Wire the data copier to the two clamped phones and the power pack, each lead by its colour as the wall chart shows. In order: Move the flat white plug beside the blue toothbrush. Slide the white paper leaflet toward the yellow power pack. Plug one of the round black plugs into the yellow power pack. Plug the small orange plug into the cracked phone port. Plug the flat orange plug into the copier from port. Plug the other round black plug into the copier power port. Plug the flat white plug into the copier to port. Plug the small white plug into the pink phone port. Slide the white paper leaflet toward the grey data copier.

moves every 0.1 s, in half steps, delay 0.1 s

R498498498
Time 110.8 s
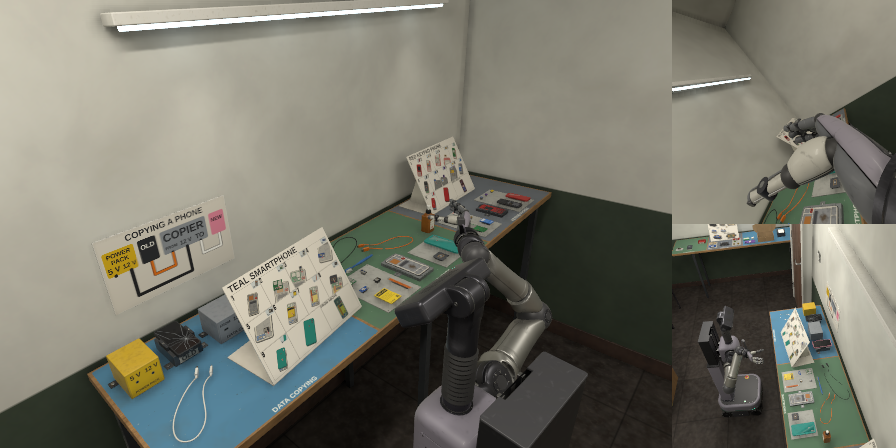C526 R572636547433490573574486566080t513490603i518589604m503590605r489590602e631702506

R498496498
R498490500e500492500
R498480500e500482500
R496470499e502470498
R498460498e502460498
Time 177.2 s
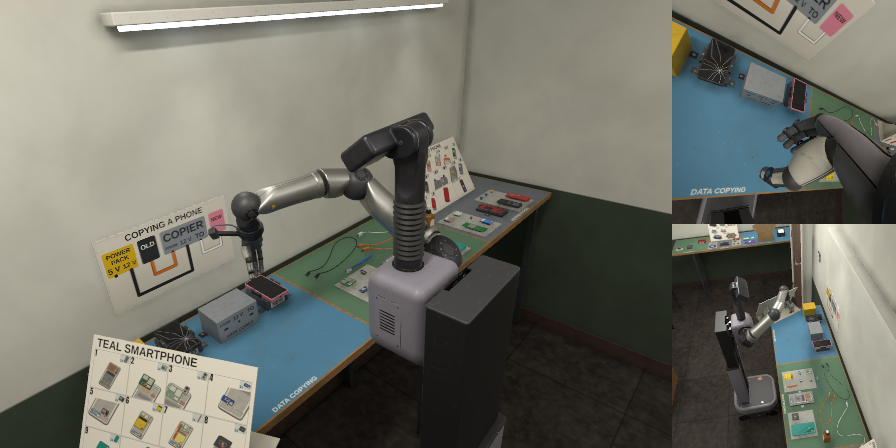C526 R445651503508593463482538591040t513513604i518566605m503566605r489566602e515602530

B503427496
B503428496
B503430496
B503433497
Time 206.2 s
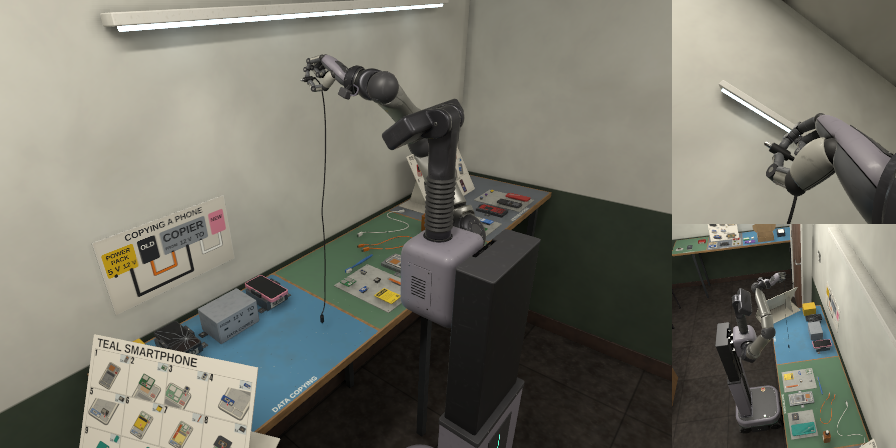C526 R482538532417542537474413542002t515528590i516546591m505539552r492536546e558587556

R507500507 B500506500
R507500507 B499507500
R509500510 B499507500
R511500510 B500507500
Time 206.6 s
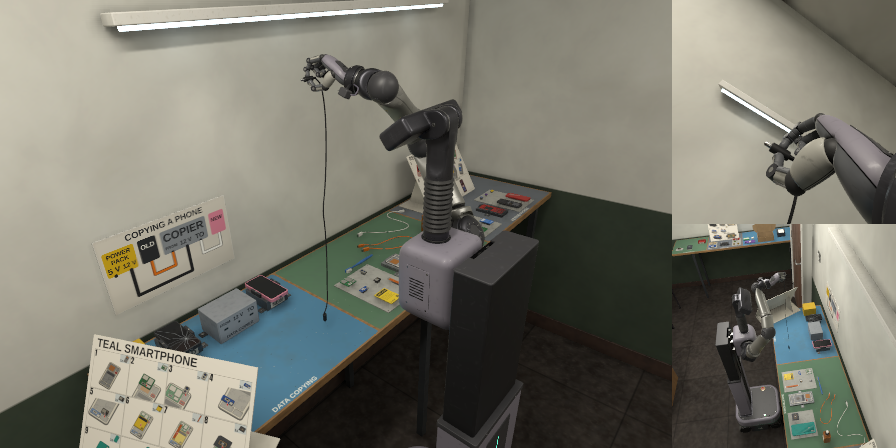C526 R482538532417542537474413542002t515528590i516546591m505539552r492536546e558587556

R512498512 B500508500
R511500516 B500509500
R512500514 B500509500
R514500513 B500510500
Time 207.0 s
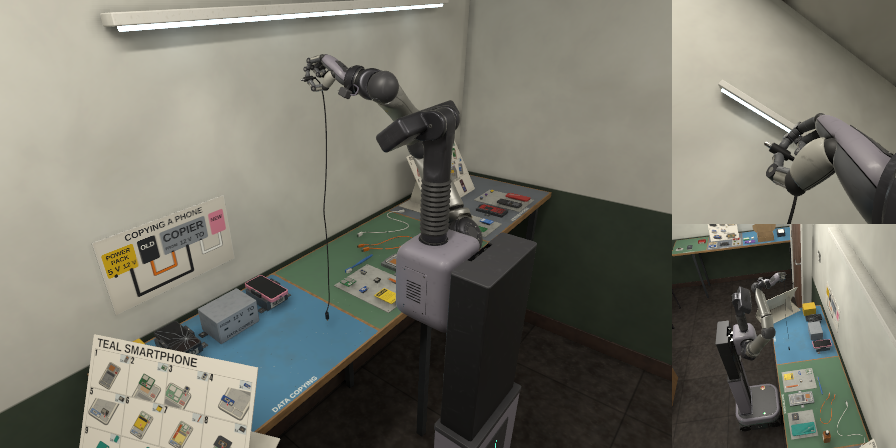C526 R482538532417542537474413542002t515528590i516546591m505539552r492536546e557588555

R515498517 B499511500
R515498517 B499511500
R516498515 B500511500
R519500517 B500512500
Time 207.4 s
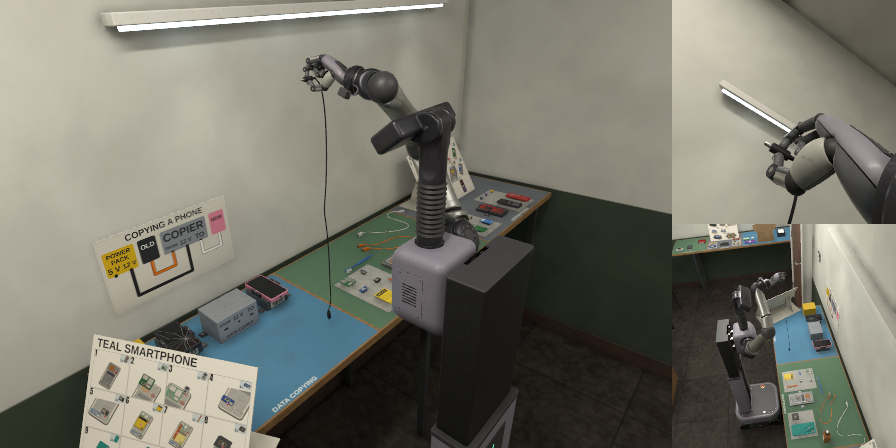C526 R481538532417542537474413542002t515528590i516546591m505539552r492536546e557589554

R519500521 B500513500
R519500521 B499513500
R519500519 B499514500
R521500522e511512518 B499514500
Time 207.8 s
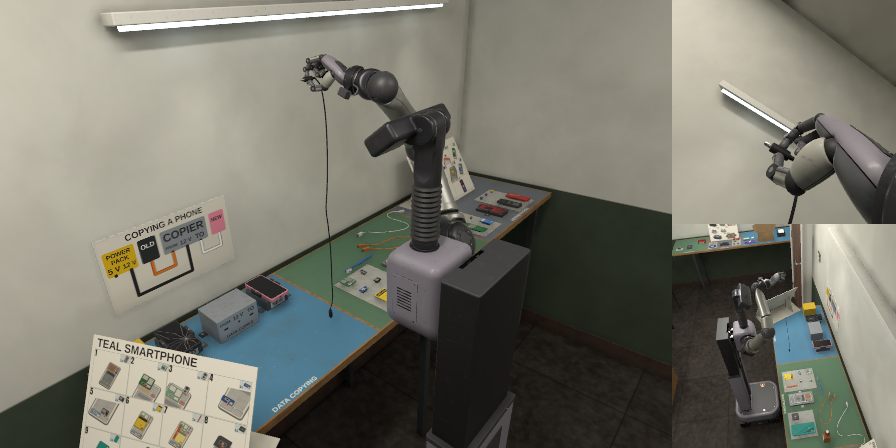C526 R481538532417542537474413542002t515528590i516546591m505539552r492536546e556590553

R521498522 B500514500
R520498524 B500514500
R522500524 B500515500
R522500524 B500516500
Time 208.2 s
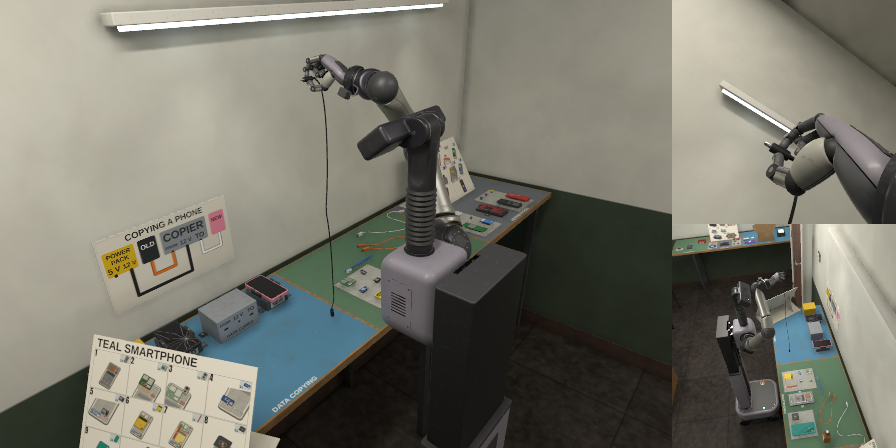C526 R481538532417542537474413542002t515528590i516546591m505539552r492536546e555592551

R522500524 B499516500
R522498524 B499516500
R524498524 B499517500
R526498527 B500517500
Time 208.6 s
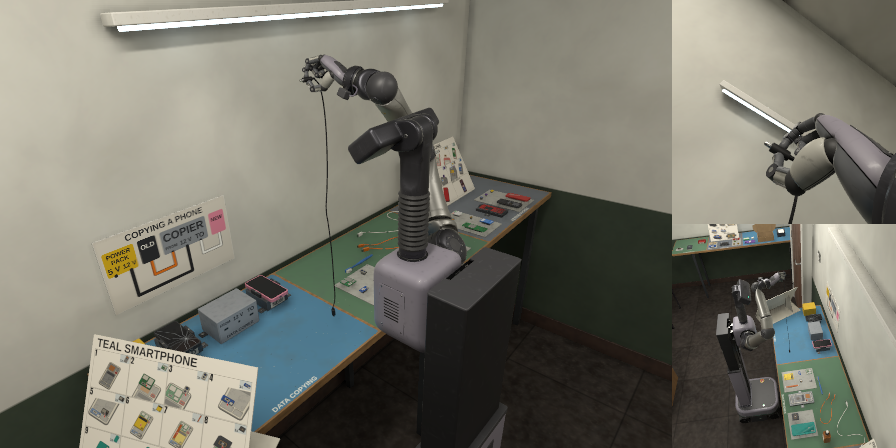C526 R481538532417542537474413542002t515528590i516546591m505539552r492536546e554594549

R524500526 B500517500
R524500528 B500517500
R526500529e516516515 B499517500
R526498527e514516514 B499517501
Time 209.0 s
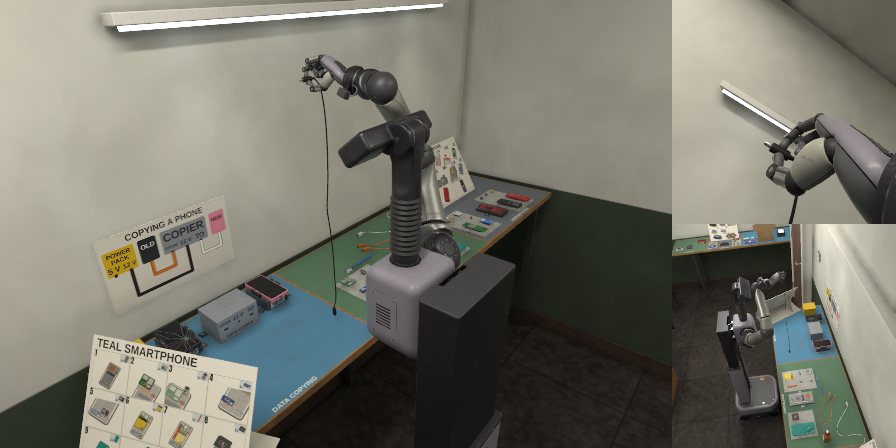C526 R481538532417542537474413542002t515528590i516546591m505539552r492536546e553596547

R526498527 B499518501
R526498527 B500518500
R524500528 B500518500
R526500529 B499518500
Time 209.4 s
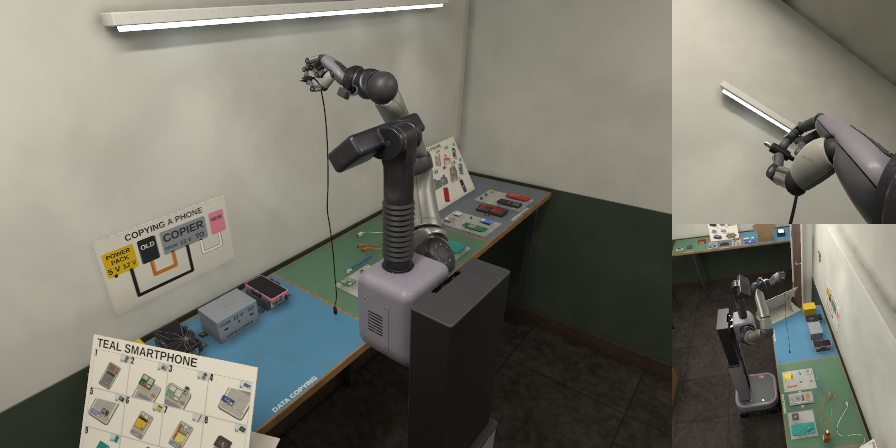C526 R481538531417542537474413542002t515528590i516546591m505539552r492536546e551600543

R527500531 B499518500
R528498527 B499518500
R526498527 B500518500
R524500528 B500518500
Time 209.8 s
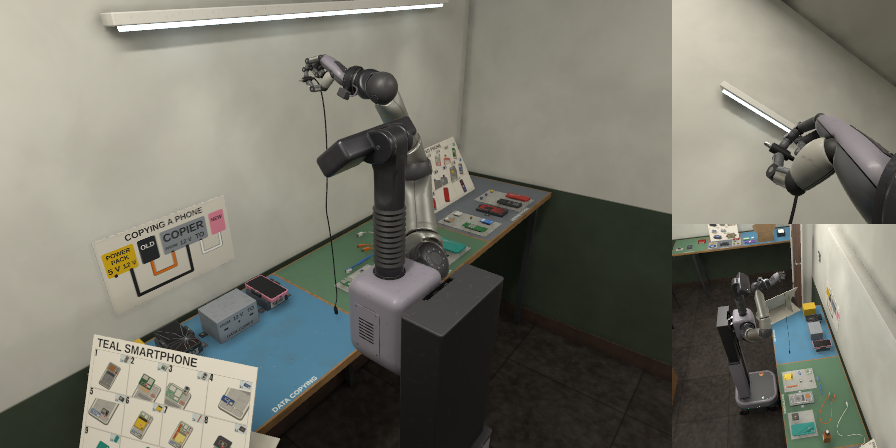C526 R481538531417542537474413542002t515528590i516546591m505539552r492536546e550602540

R526500529 B500518500
R525500531 B499518500
R528498527 B499518500
R528498527e511514508 B499518500
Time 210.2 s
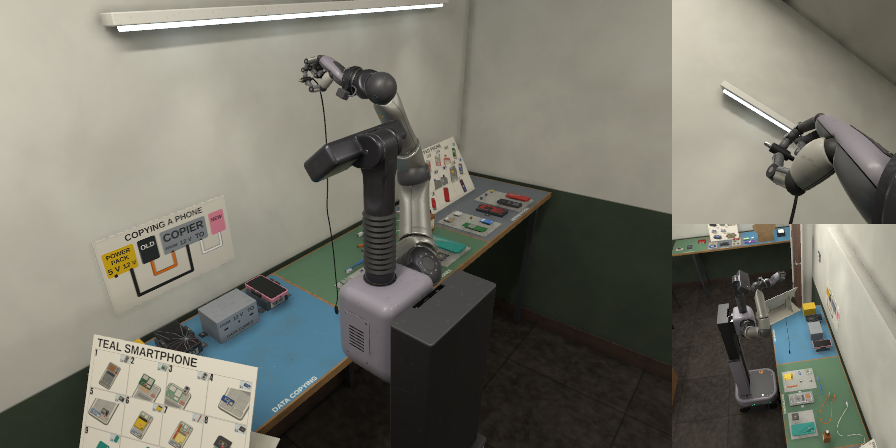C526 R480538531417543537474413542002t515528590i516546591m505539552r492536546e548604536

R526498527 B500517500
R524500528 B500517500
R523500530 B499517500
R524498528 B499517500
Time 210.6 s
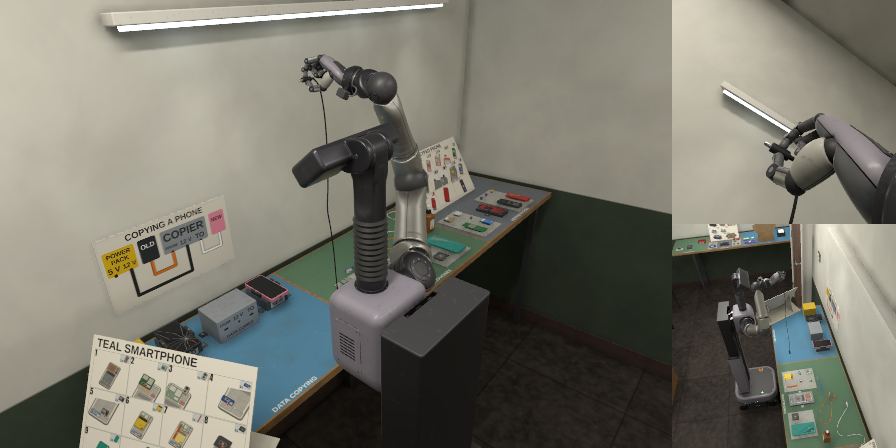C526 R481538531417543537474413542002t515528590i516546591m505539552r492536546e546607532

R525498522 B499517500
R524498524 B500516500
R522500526 B500516500
R522500528 B500516500
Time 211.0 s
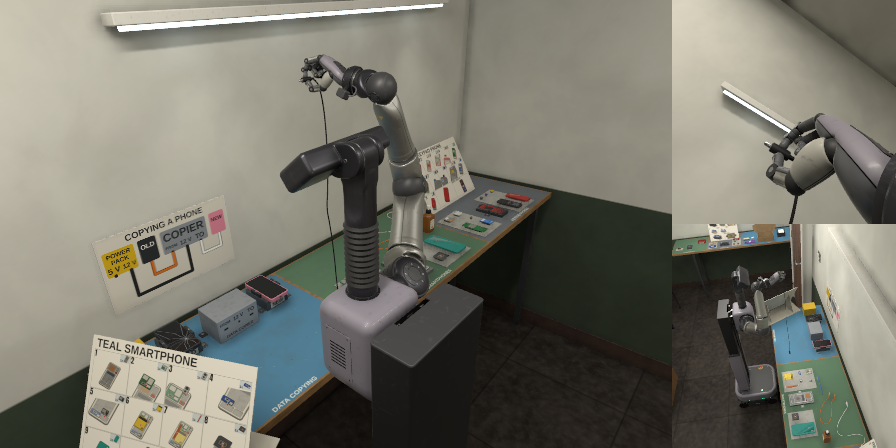C526 R481538531417542537474413542002t515528590i516546591m505539552r492536546e544609527

R522500526 B499515500
R523498522 B499515500
R523498522 B499515500
R521498522 B500514500
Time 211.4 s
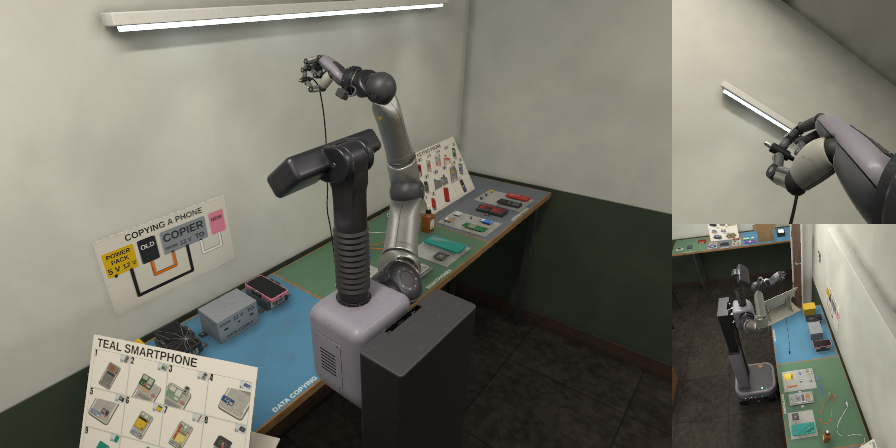C526 R481538531417542537474413542002t515528590i516546591m505539552r492536546e542611521

R517498521 B500513500
R519500521 B500513500
R519500521 B499513500
R517498517 B499512500
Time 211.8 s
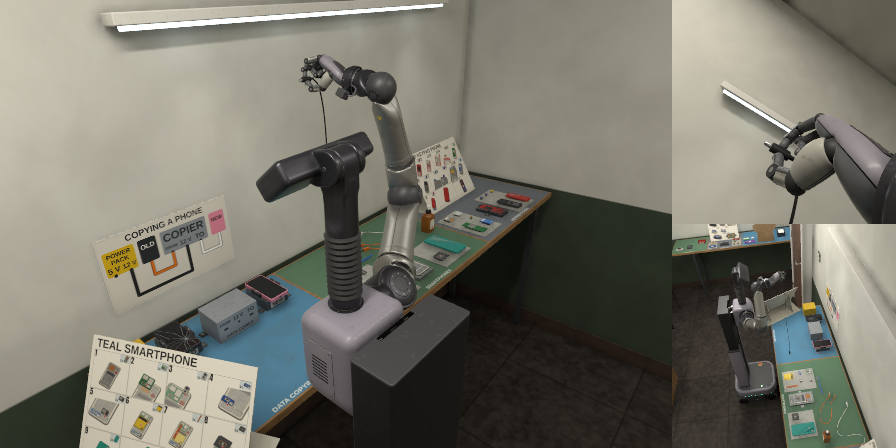C526 R480538531417543537474413542002t515528590i516546591m505539552r492536546e540612518

R517498517 B499512500
R517498517 B500512500
R515500517 B500511500
R512498514 B500510500
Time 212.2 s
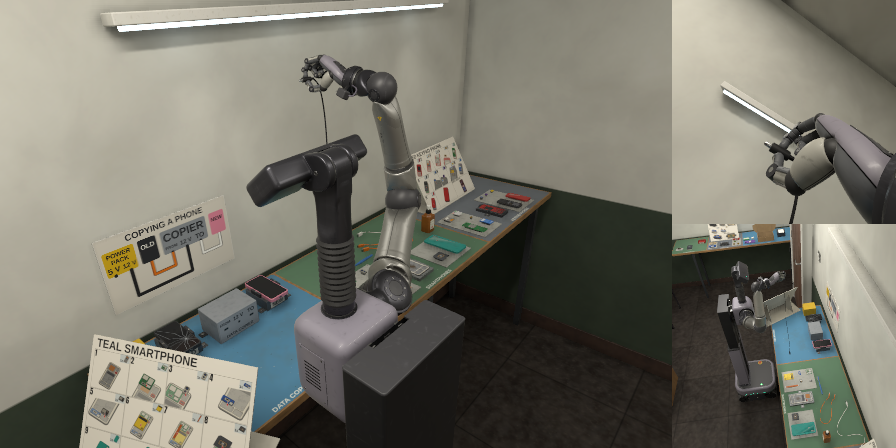C526 R481538531417542537474413542002t515528590i516546591m505539552r492536546e538613514

R514500514e497504504 B500509500
R514498514e497504504 B500509500
R510500514 B499509500
R508498512 B499508500
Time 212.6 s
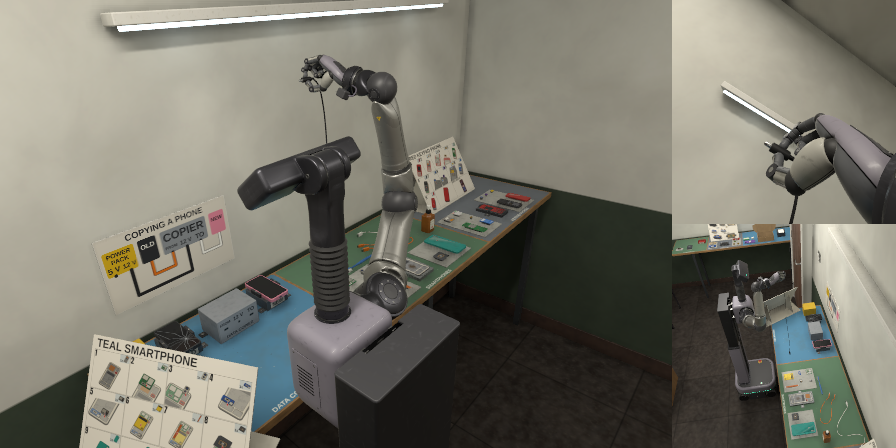C526 R481538531417542537474413542002t515528590i516546591m505539552r492536546e536613512

R509498508 B500507500
R511498508 B500506500
R509500510 B500506500
R507500507 B500505500
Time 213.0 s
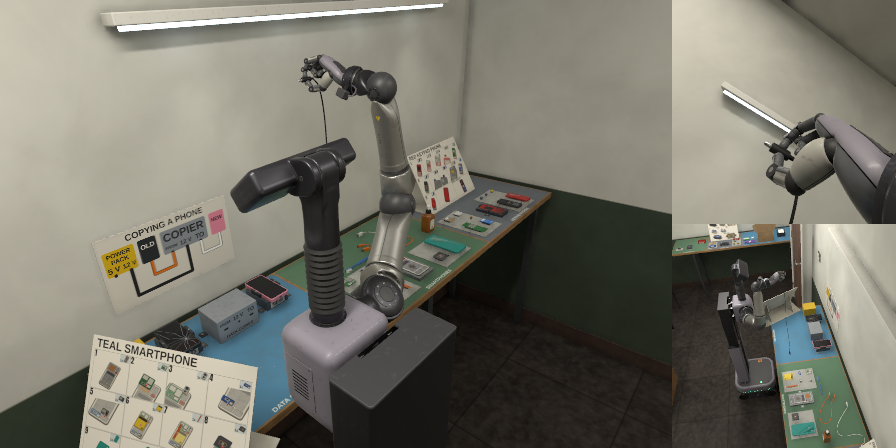C526 R480538531417543537474413542002t515528590i516546591m505539552r492536546e534614509

R505498505 B500505500
R503498505 B500504500
R503498505 B500504500
R504500503
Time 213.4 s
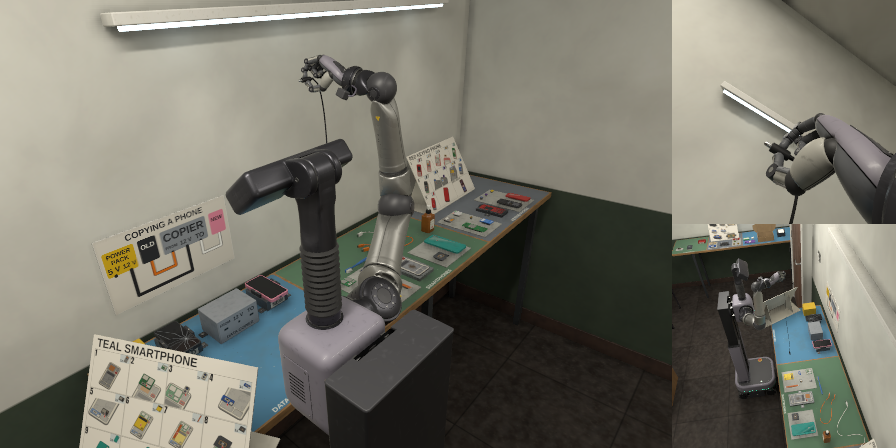C526 R480538531417542537474413542002t515528590i516546591m505539552r492536546e533614508

B500502500
R502498500
hold
R496498497
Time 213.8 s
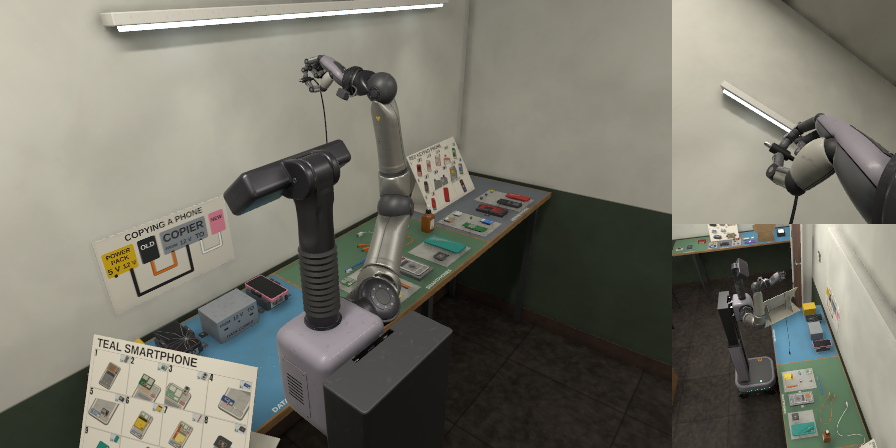C526 R481538531417542537474413542002t515528590i516546591m505539552r492536546e533614507

hold
hold
hold
hold
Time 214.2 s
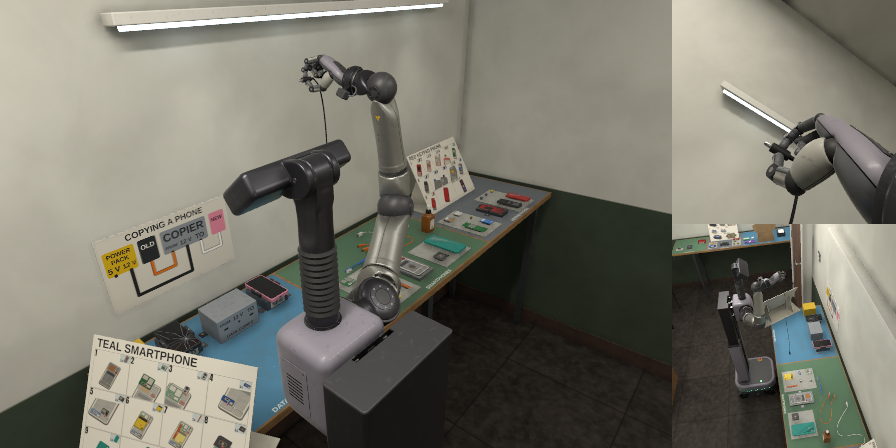C526 R481538531417542537474413542002t515528590i516546591m505539552r492536546e533614507

hold
hold
R496500499500502500500
R491500505500504498500
R484502511502510498500e511498496
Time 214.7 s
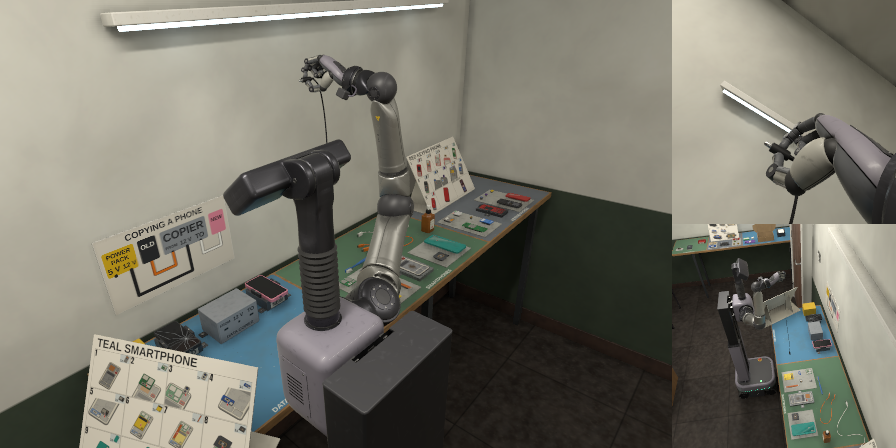C526 R481538531417542537474413542002t515528590i516546591m505539552r492536546e533614507

R477504518503514496500e513498494
R474506524503518496500e515498492
R469508527503520496500e507496495
R466508531505522497500e505496495
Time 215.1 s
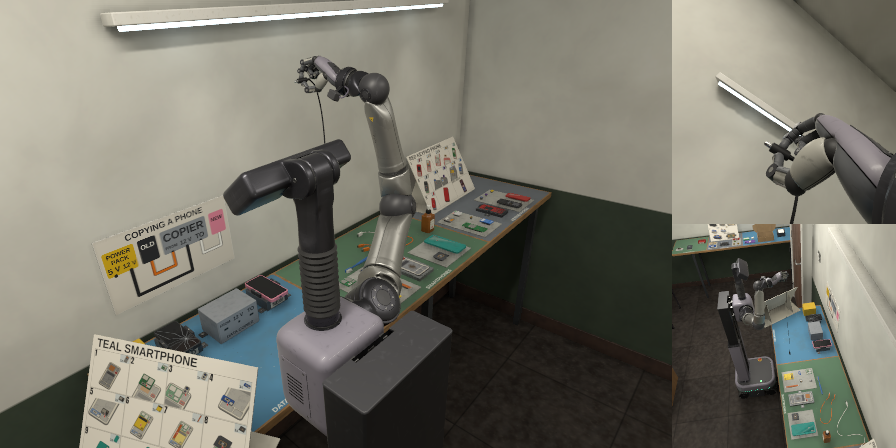C526 R477539535421543544476413543002t515528590i516546591m505539552r492536546e534613506

R464510533505522497500
R466510533503522496500
R466508533503522496500
R464508533503522496500
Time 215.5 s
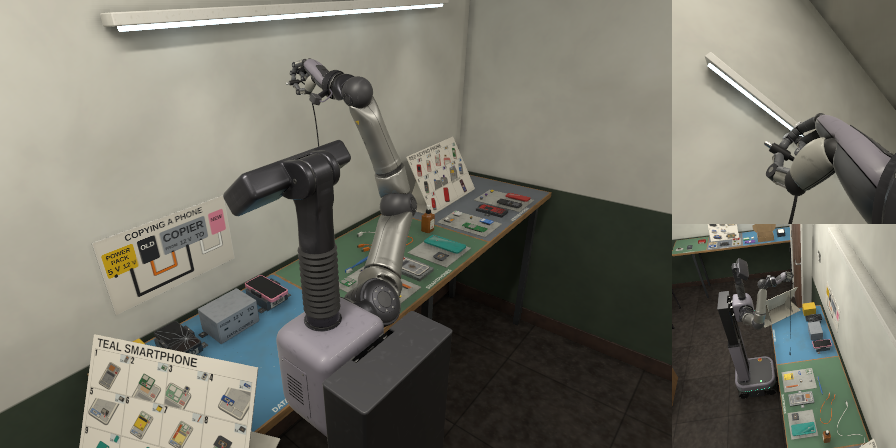C526 R471541542430544556481413545002t515528590i516546591m505539552r492536546e533612506

R464508533505522495500
R464510533505522495500
R466510531503522496500t503511495r500500501
R469516529501522496500
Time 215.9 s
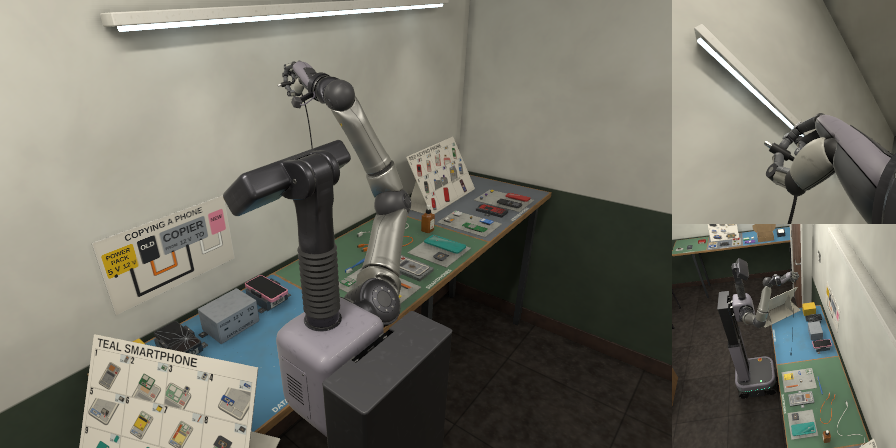C526 R466543549439545566484412545002t516528590i516546591m505539552r492536546e529611506

R473522526499520496500
R481536519495518495500
R490548511491516494500
R500560498485514495500
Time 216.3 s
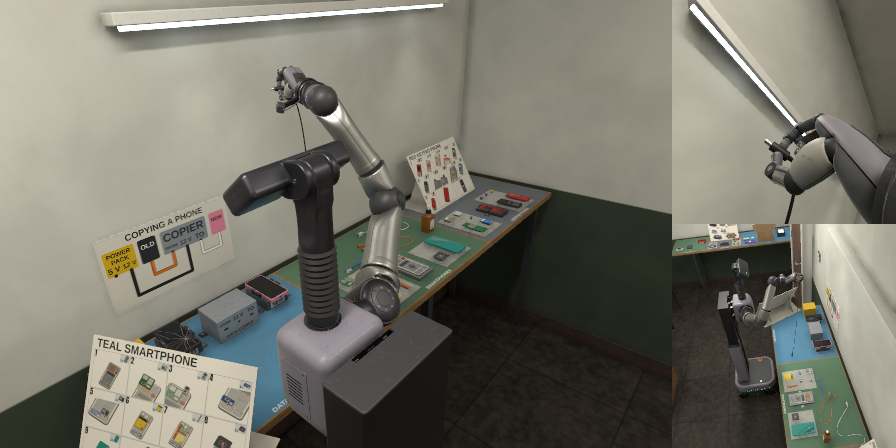C526 R462547553448547571487413548002t517528590i516546591m505539552r492537547e528611507

R507568483479512494500
R512574465474512496500t500513494i502489492
R515578450470514495500t501515492i503486490e518516503
R515578436468514495500t501518491i503485489e514512502
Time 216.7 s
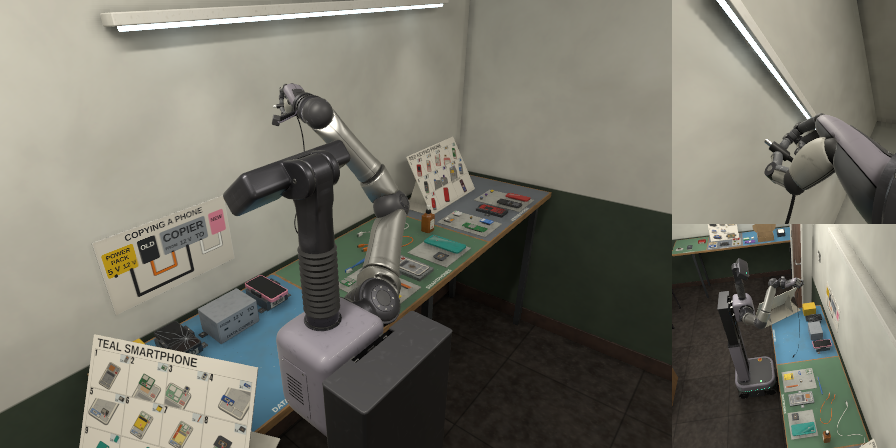C526 R463559552455556569489419558002t517528590i516546591m505539552r492537547e531614508

R514580427466516494500t501520489i504483487e508506501
R515580423464516496500t502522487i505481485
R511582423464518496500t502523485i505480483
R503586423462518498500e505490493
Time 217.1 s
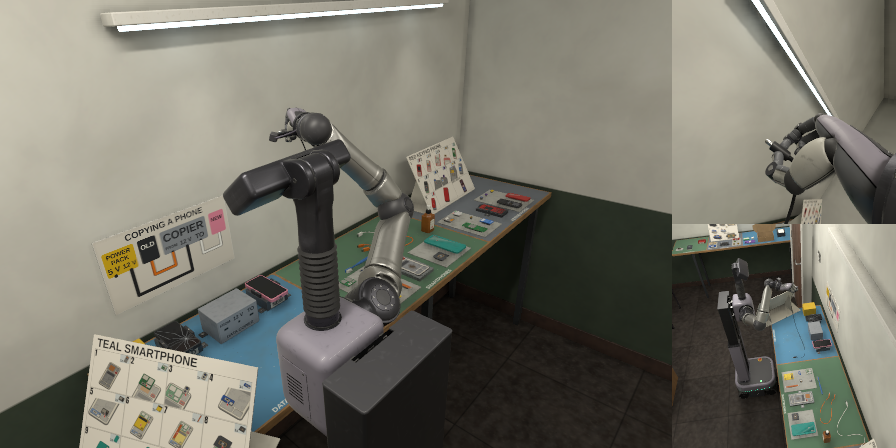C526 R466576538463572559495435576001t517529590i516546591m505539552r492537547e533616508

R493592424460518499500e508482487
R484596424459520501500e507474485
R476600423457520503500e505466481
R472602424457520503500e504462476
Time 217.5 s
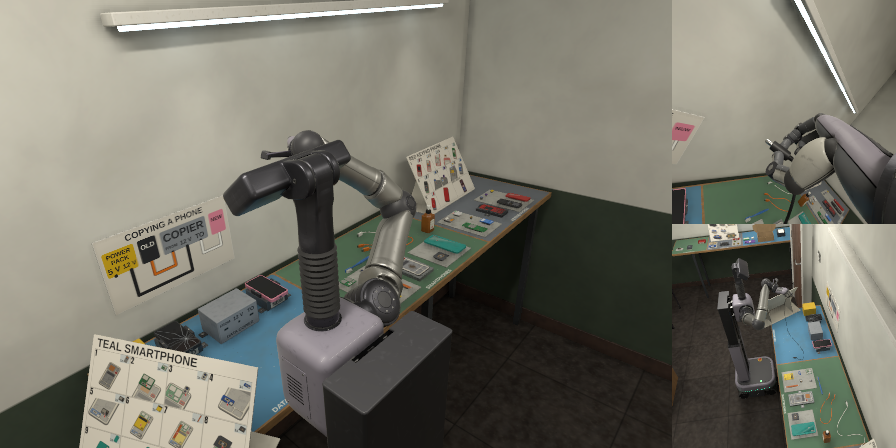C526 R466591526468583547503452587001t517529590i516546591m505539552r492537547e535613506

R472604424457522505500e502462476
R474604427457522505500e493468483
R472604426457522505500e486472487
R467604430457520505500e477478492
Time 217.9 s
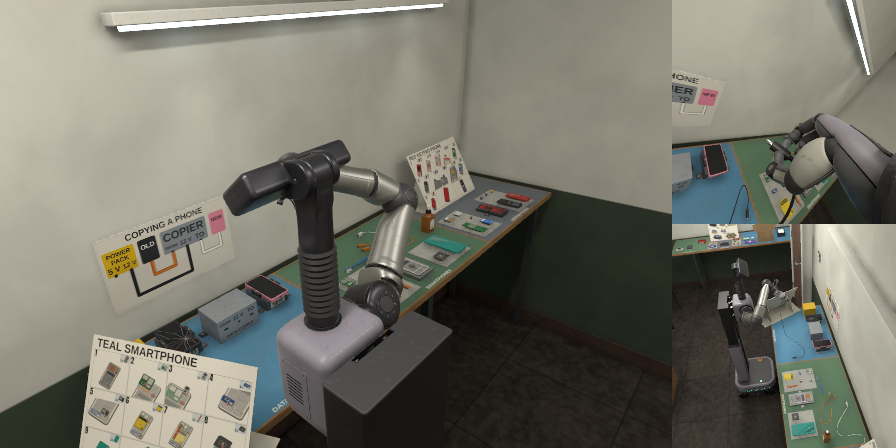C526 R461612510471592525518479596001t517529590i516546591m505539552r492537547e534606502

R461604433458520507500
R450602437460520509500e459484501
R441600443463520512500e453482500
R432600448465518514500
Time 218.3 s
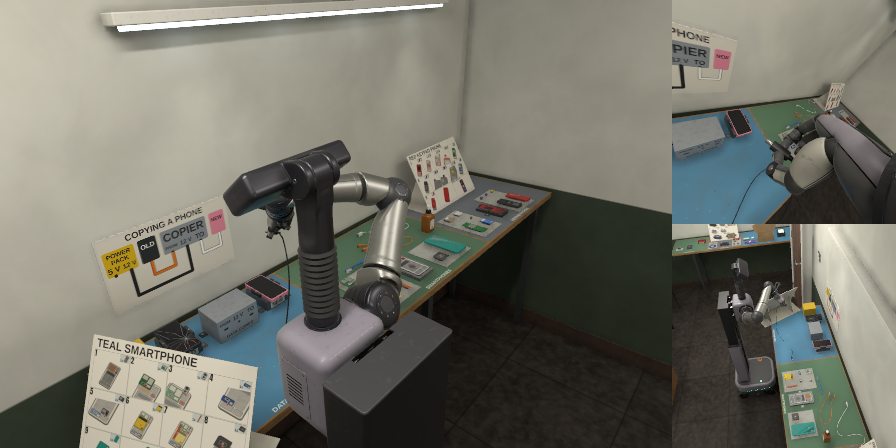C526 R453631498468595506530504595001t517529590i516546591m505539552r492537547e527602502

R427598449465518514500
R425600451465518516500
R425598453465518516500
R425600453465518516500
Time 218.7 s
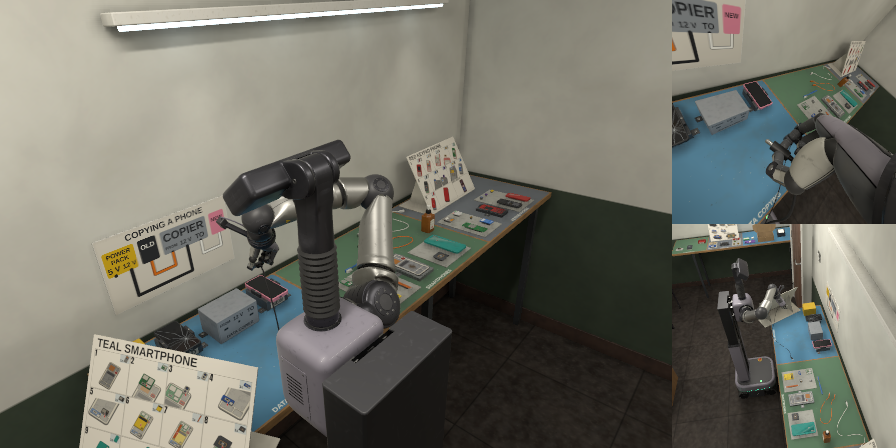C526 R440649489460591490539527588001t517529590i516546591m505539552r492537547e515602503

R425600453467518517500
R424600455468518519500
R424602459470520521500
R423604465473522526500
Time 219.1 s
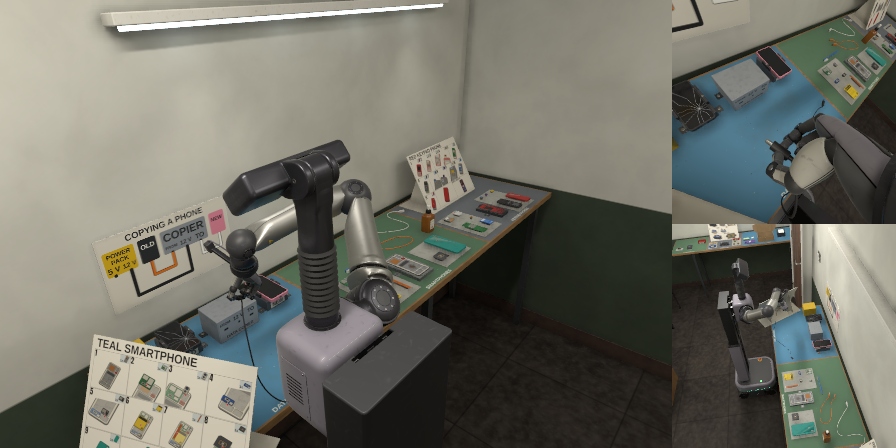C526 R427667481449583478545548575001t517529590i516546591m505539552r492537547e502607506

R424606471475524528500
R423606477478526533500
R422608479480528535500e436570509
R422610483482530537500
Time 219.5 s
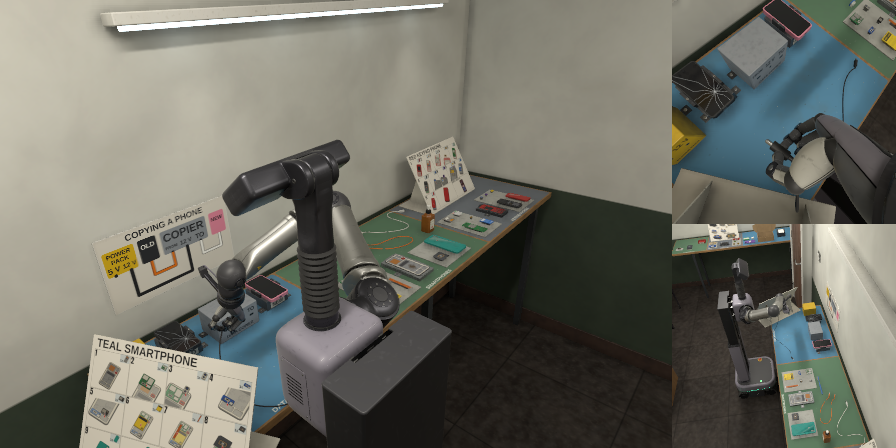C526 R413686476432569475546566559001t517529590i516546591m505539552r492537547e489617507

R422610481482530535500t501522485i505479482
R425604477484528534500
R424594469487524530500
R426580459490516523500
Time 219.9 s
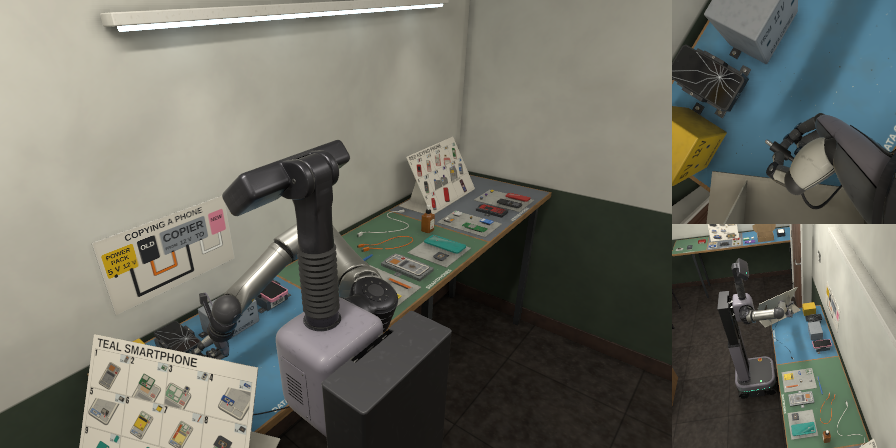C526 R400703473418553482541579545001t516529590i516546591m505539552r492537547e480628507

R429564452493510515500
R436548447
R446534448
R460522459
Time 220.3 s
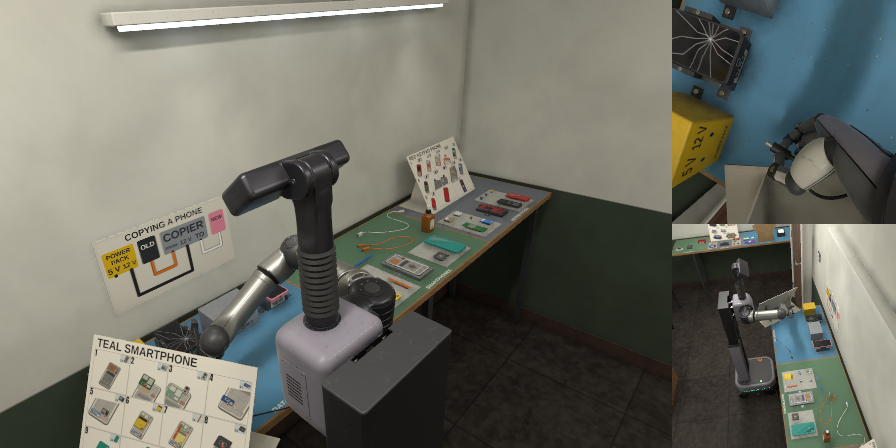C526 R386716464411544486536586537001t515529590i516546591m505539552r492537547e466642499

R474514471502502502500t503521487i505480484
R486506486t502517490i504483487r500500499
Rt502513493i503486491m500500499
Rt501510495i502489493
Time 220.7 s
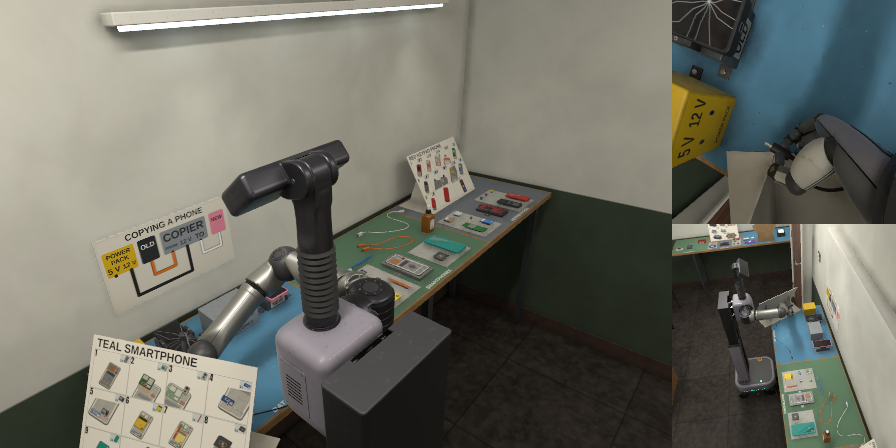C526 R382719459411543487536586537001t515529590i516546591m505539552r492536547e462645495

hold
Rm500499501
hold
hold
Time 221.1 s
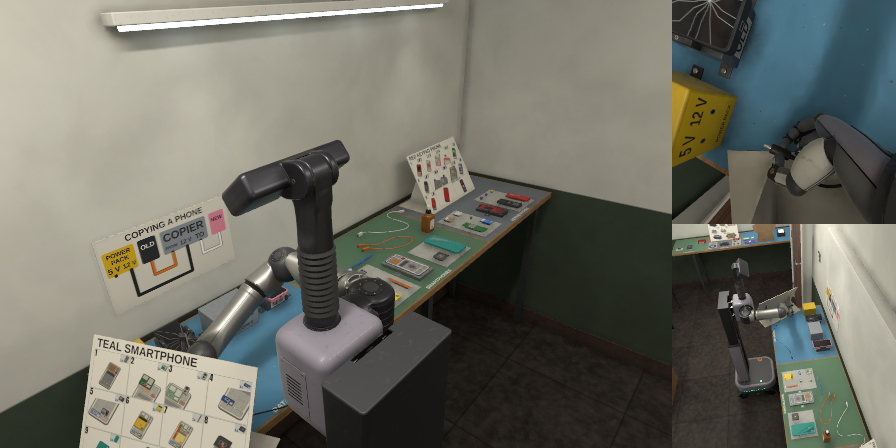C526 R382719459411543487536586537001t514528590i517546591m505538552r492536546e462645495

hold
R502498498
hold
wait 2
Rt504511495i501490494r500500501
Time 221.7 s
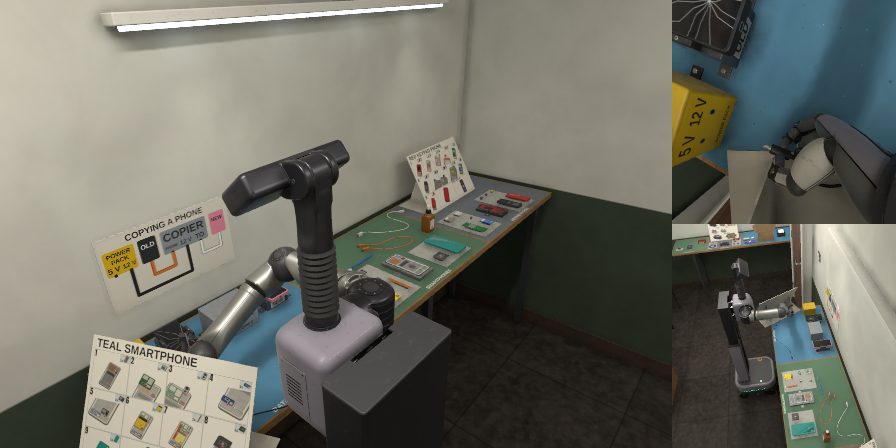C526 R382719459411543487536586537001t513528590i517546591m505538552r492536546e462645495

hold
hold
hold
hold
